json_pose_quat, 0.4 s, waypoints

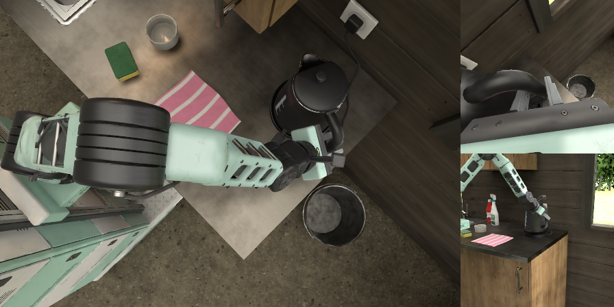R 682 -540 1065, 73 -29 -62, -48 -86 -17, 30. Camera 415 -461 1878, 9 9 -99, 71 -70 0
{"arm": {"position": [0.682, -0.540, 1.065], "rotation": [0.035, 0.862, -0.264, 0.432], "gripper": 0.030}}

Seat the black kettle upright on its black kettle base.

{"arm": {"position": [0.694, -0.539, 1.061], "rotation": [0.026, 0.858, -0.272, 0.435], "gripper": 0.000}}
